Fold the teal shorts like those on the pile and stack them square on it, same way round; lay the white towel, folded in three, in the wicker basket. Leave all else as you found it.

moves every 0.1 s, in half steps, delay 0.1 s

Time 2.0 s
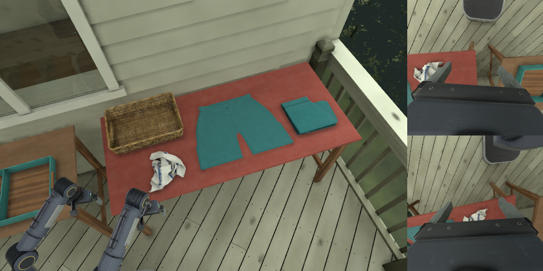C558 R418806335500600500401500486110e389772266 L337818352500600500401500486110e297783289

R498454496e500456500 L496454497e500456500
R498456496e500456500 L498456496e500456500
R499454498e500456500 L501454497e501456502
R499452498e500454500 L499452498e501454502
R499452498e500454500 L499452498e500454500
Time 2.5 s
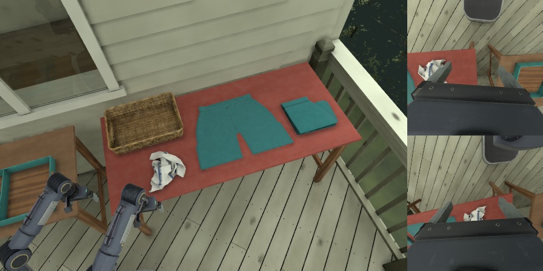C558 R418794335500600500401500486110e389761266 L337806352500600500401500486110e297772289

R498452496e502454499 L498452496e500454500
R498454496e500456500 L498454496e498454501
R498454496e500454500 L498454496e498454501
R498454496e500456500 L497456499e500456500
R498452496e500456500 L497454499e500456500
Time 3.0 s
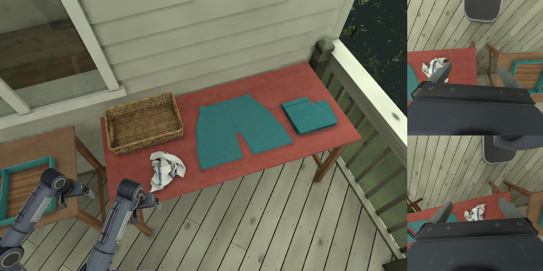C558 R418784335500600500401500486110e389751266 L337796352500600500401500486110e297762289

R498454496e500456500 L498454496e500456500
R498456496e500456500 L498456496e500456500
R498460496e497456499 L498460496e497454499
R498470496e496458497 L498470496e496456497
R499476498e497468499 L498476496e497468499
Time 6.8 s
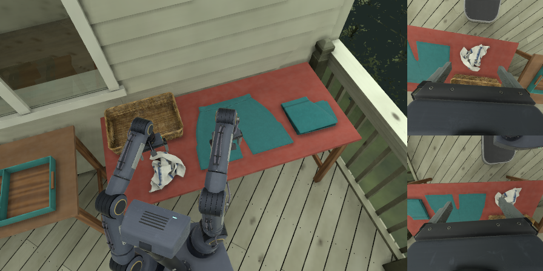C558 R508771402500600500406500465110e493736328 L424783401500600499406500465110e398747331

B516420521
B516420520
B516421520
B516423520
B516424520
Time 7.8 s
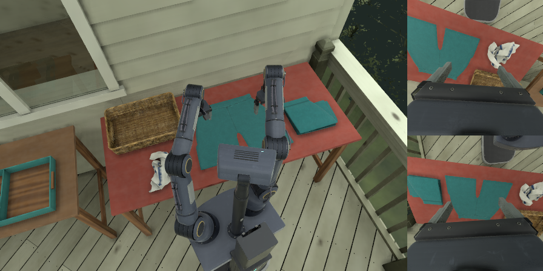C558 R559771457500600500413500452110e558736385 L477783445500600500412500452110e464746373

B513435517
B512439515
B512442514
B511445514
B510449513
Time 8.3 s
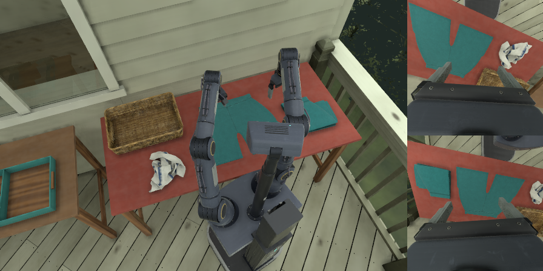C558 R577771481500600500415500447110e579736408 L495783464500600500415500447110e486746391

B509452513
B509456511
B508460510
B507464509
B506469508
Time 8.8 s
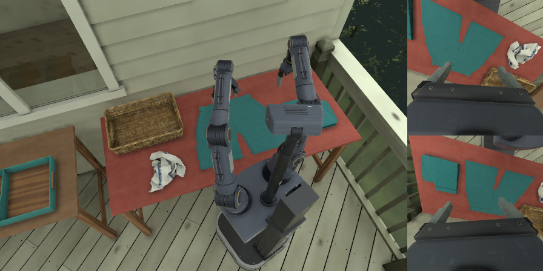C558 R589771499500600500418500443110e594736425 L508783478500600500418500443110e501746404

B505473507
B504478506
B503482505
B503487503
B502492502
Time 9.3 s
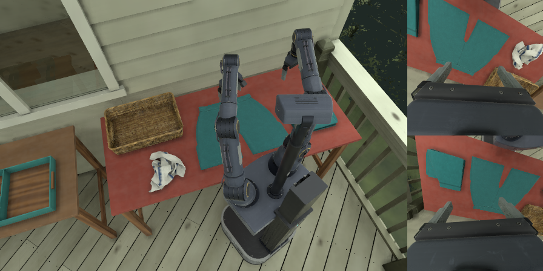C558 R595771508500600500419500441110e600736433 L514783486500600500419500441110e508746411

hold
hold
R500498496
hold
hold
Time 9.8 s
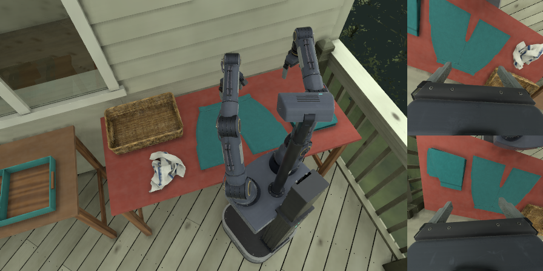C558 R595771509500600500419500441110e601736434 L515783486500600500419500441110e509746412

hold
hold
hold
Re522500504
Re545502508
Re556506512
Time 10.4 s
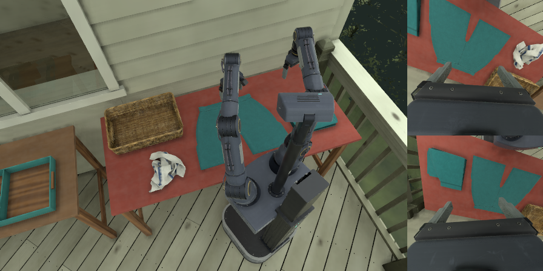C558 R595771509500600500419500441110e602736434 L515783486500600500419500441110e509746412

Re554508513
Re548508514
Re541506515
Re534508514
Re527508513
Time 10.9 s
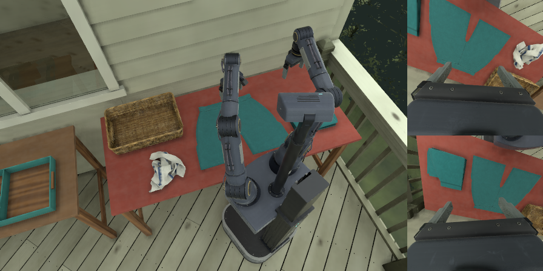C558 R595771509500600500419500441110e615737437 L515783486500600500419500441110e509746412

Re523506510
hold
Re516504510
hold
Re514506511
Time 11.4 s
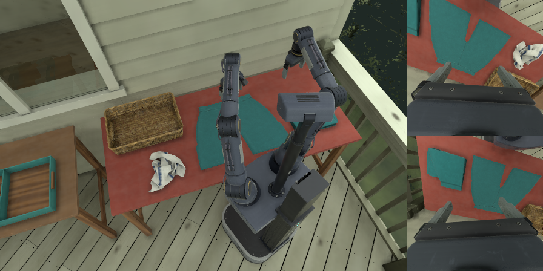C558 R595771509500600500419500441110e620738439 L515783486500600500419500441110e509746412

hold
Re511504508
hold
Re511504508
hold
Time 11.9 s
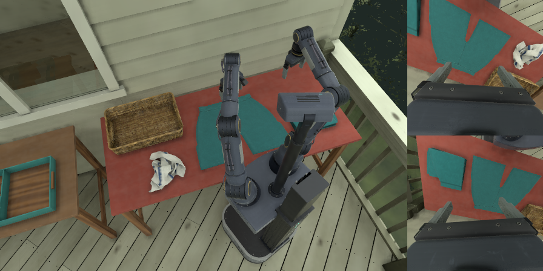C558 R595771509500600500419500441110e623740441 L515783486500600500419500441110e509746412

hold
R493506499500502500460e508504507 L496506493500500500460
R482514500503502501460 L494514489500502500460
R467526506504500503460 L490522485500502500460
R462534509505502502460 L486530482500502500500
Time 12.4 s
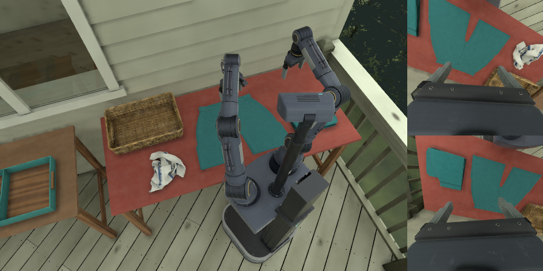C558 R593773510499600501419500442094e625740442 L514785486500600499419500442108e507745409

R452542511505504502460 L482538478500504500460
R447546514506504503500 L483544475500504500460
R445550515506504503500 L482544473502504499500
R445550515506504503500 L483544475500504500500
R444550513506504503500 L481544476500504500500
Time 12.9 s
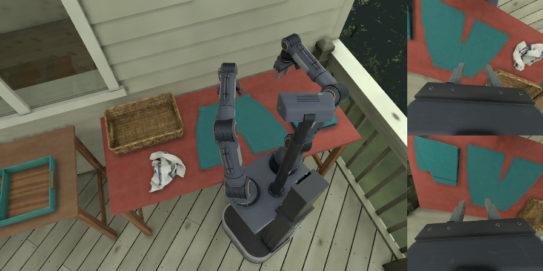C558 R580785514498600505417501445046e623740446 L510796481500600500417500444046e503743402

R445550515506504503500 L481546476500504500500
R445550515506504503500 L480544474500504500500
R444550513506504503500 L482544473500506500500
R444550513506504503500 L483544475
R445550515506504503500 L483546475500504500500
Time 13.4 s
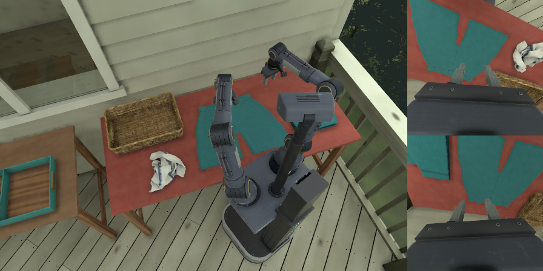C558 R568797518496599510415502447046e621741452 L506807476500600499415500448046e500742398

R443552516506504503500 L481546476500504500500
R445550515509504504500 L481544476500504500500
R445550515507504505500 L483544475502504499500
R447548514506504503500 L483544475501504502500
R445550515506504503500 L482546473501504502500
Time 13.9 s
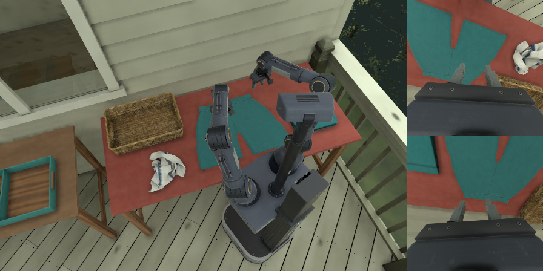C558 R552812523493598516413502451046e613744464 L501820470500600500413500451046e497741394

R443552516506504503500 L481546476500506500500
R446550517506504503500 L481546476
R443550516508504503500 L481546476500504500500
R445550515508504503500 L483546475500504500500
R445550515507504505500 L483544475500504500500
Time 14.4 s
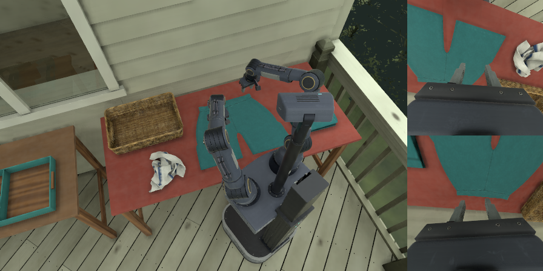C558 R538825528492597522411503454046e603748474 L496832464500600500411500455046e495742392

R446550517507504505500 L483544475500504500500
R446552517506504503500 L483546475500504500500
R443550516506504503500 L483546475500504500500
R445550515506504503500 L483546475500504500500
R445550515506504503500 L483546475501504502500
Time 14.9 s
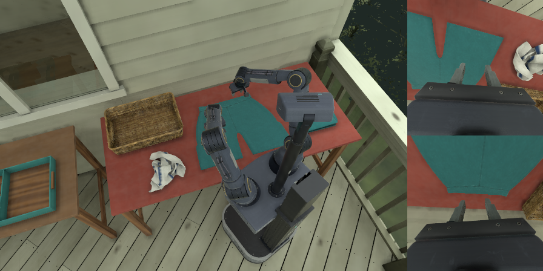C558 R523839533490596527409502458046e591754482 L491844458500600499409500458046e492743393

R447550514506504503500 L482546478503506501500
R446550517506504503500 L482544478
R446550517507504505500 L483544475500504500500
R446550517509504504500e446540521 L483544475500504500500
R447550514508504503500 L484546477500506500500
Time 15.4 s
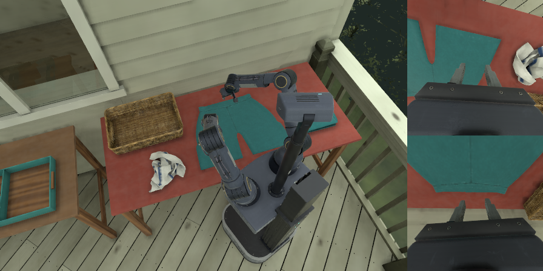C558 R509852538488594532408502461046e577762487 L486856453500600500408500461046e489744395

R445550515506504503500 L484546477
R445550515506504503500 L483546475500504500500
R446550517506504503500 L483546475500504500500
R443550516506504503500 L483546475500504500500
R447550519506504503500 L482544478500504500500
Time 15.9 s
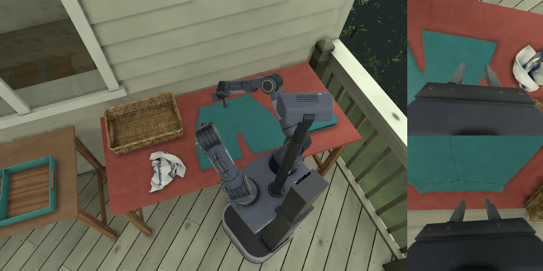C558 R496864542488592537406502465046e565772490 L482867448500600500406500465046e486747399

R447552516506504503500 L482544478500504500500
R446550517507504505500 L484546477501506502500
R446550517507504505500 L483546475
R446550517506504503500 L483546475500504500500
R447550514506504503500 L484546477500504500500
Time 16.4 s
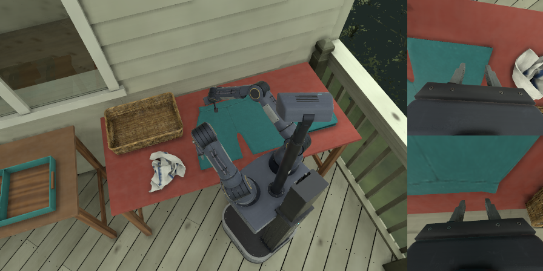C558 R481879548487589543405501469046e549791491 L476880442500600500405500469046e480753405

R451544514506504503500 L485540481500504500500
R457540513506502503500 L488534481500504500500
R470528511505502502500 L491524487
R480520506 L494518489
R490508503 L497508495
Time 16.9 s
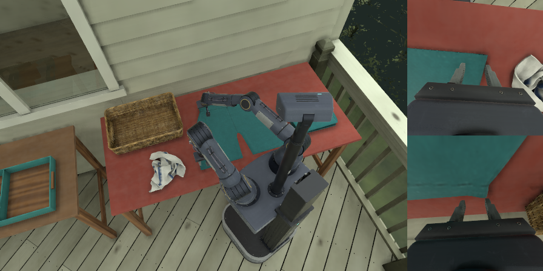C558 R470889551487587547404501471046e541805489 L473889438500600500404500471046e477757409

R497502499501500502500
L502500499
hold
hold
hold
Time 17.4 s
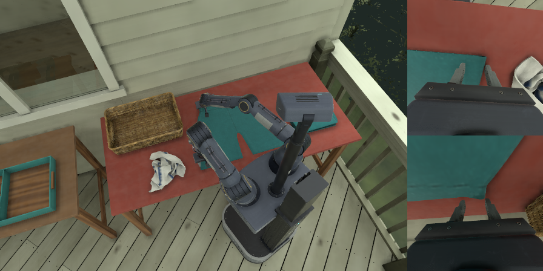C558 R469890552486587548404500472046e539807488 L472890437500600500404500471046e476758410

R504496498 L502496499
L504496498
R504496498
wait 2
R503506501 L503510501
R504516503 L504520503501502502500
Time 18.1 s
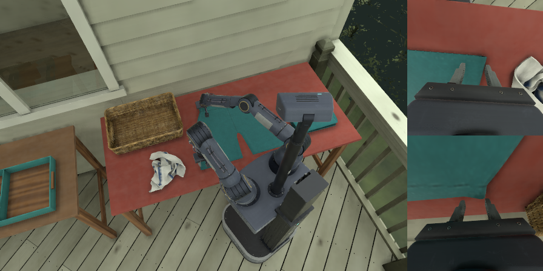C558 R469890552486587548404500472046e540807488 L473890437500600500404500471046e476758410

R502522504 L504526503
R502520504 L503524505
R502520504501500502500 L502526504
R502520504 L504524503
R504512503 L503514501
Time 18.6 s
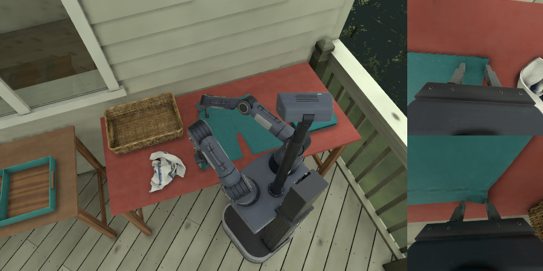C558 R469895553486587548404500472046e539811488 L473896438500600500404500472046e476762416

L503504501
hold
hold
hold
R502500499 L502500499
R502502499 L502502499
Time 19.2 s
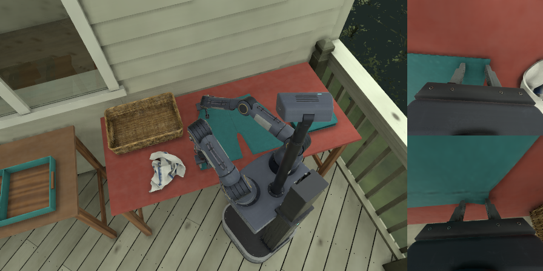C558 R469897553486587548404500472046e539813488 L473898438500600500404500472046e476764418

R502502499 L502504499
L502504499
R501500502 L502504499
L502504499
R502502499 L502504499
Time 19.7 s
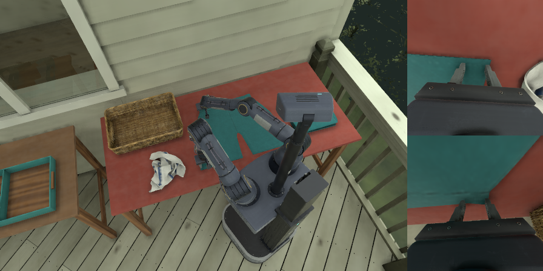C558 R469898554486587548404500472046e539814488 L473899438500600500404500472046e476765419

R502500499 L502504499
hold
R503502501
hold
L502502499
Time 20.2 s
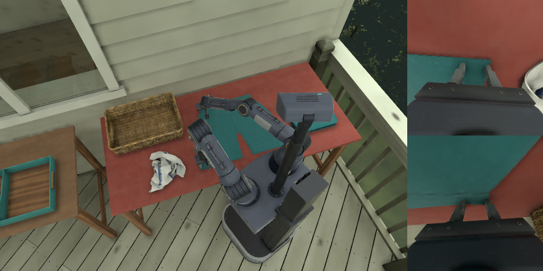C558 R469898554486587548404500472046e539815488 L473899438500600500404500472046e476765419

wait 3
R501502502
L502504499
hold
hold
R502504499
L502502499
hold
hold
R502504499500500500490 L502504499500500500490
R503504501500500500490 L502504499500500500490
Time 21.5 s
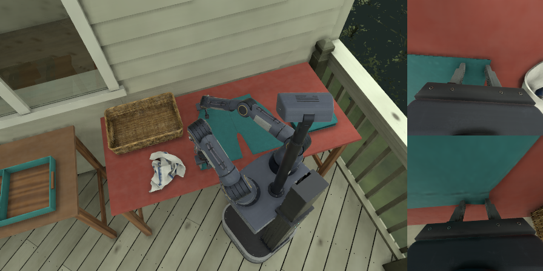C558 R469898554486587548404500472046e538816488 L473899438500600500404500472046e476765419

R502504499500500500490 L502502499500500500490
R502504499500500500490
L499504498498500501493
R504504498
hold
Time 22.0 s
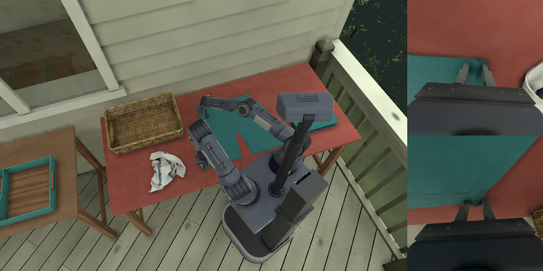C558 R469898554486587548404500472030e538816488 L473900439500600500404500472030e475765419

hold
R502506499
hold
hold
hold
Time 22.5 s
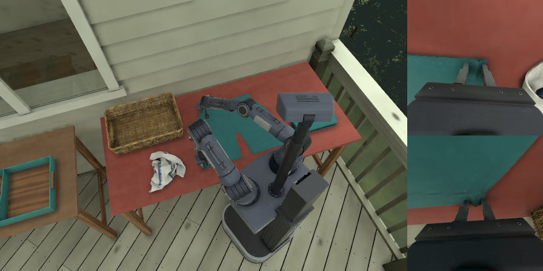C558 R469898554486586548404500472030e538816488 L473899439500600500404500472030e475765419

R504506498500500500490 L501504497501500502490
R504504498500500500490 L501504497501500502490
R502506499500500500490 L501504497500500500490
L498504496500500500490
R504504498500500500495
hold
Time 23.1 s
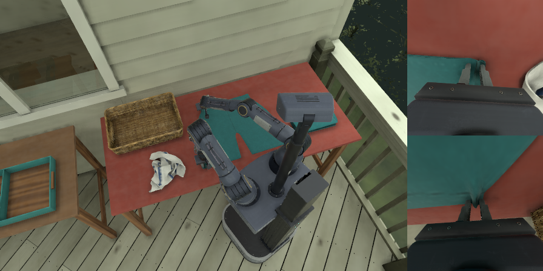C558 R469898554486586548404500472016e538816488 L473899439500600501404500472021e475765419

L501502497498500501495
R502506499 L501504497
L501504497
hold
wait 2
R504504498500500500492 L501504497500500500492
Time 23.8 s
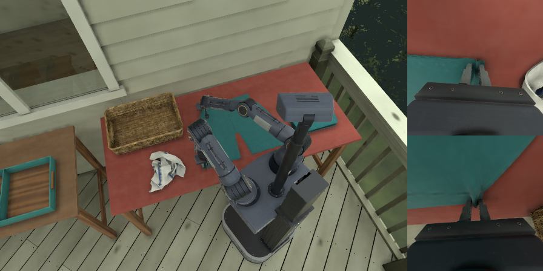C558 R469898554486586548404500472016e538816488 L473899439500600500404500472016e476765419

R504504498500500500492 L501504497500500500492
R504506498500500500492 L501504497500500500492
R504506498499500498494
hold
hold
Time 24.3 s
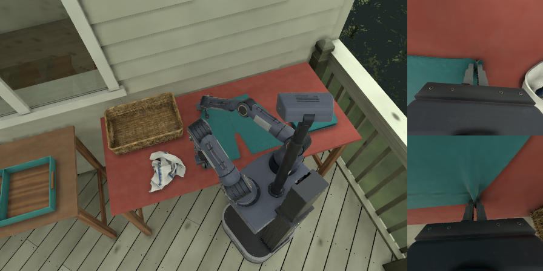C558 R469898554486586548404500472006e538816488 L473899439500600501404500472008e476765419

hold
hold
R504506498
hold
hold
hold
L501502497
R504504498
L503504496500500500495
R504506498
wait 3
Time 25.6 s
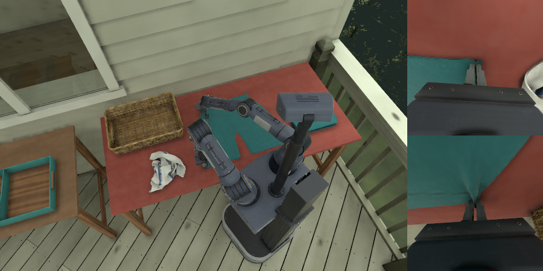C558 R469898554486586548404500472006e538816488 L473899439500600501404500472003e476765419

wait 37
R504500498 L504496498
R504494498 L506488499498500501500
R504484500500500500490 L507474501498498501500
R505476502 L510460502
R506472503500500504500 L516452505498500501500
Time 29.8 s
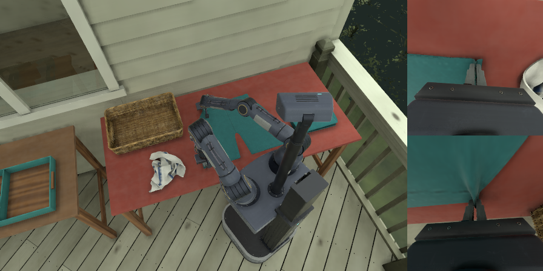C558 R469896554486587548404500472005e539813488 L474895439499600500404499472003e478761416

R506474503499500507500 L522450507497500504500
R511476503497500508500 L528450510498500505500
R511478503497500508500 L531448511498500505500
R512478505497500508500 L533450512498500505500
R512482505497500508500 L535454516498500505500
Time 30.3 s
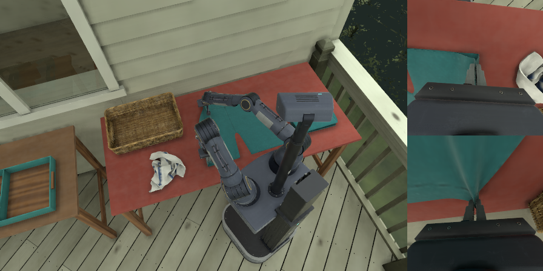C558 R471890556481586547404494472005e543806491 L481882442496600499404495472003e487752410

R512480505497500508500 L538454516498500505500
R512480505497500508500 L538454516498500505500
R512480505498498510500 L539456514498500505500
R512482505498498510500 L539458514498500505500
R513482504497500511500 L540460515497500506500
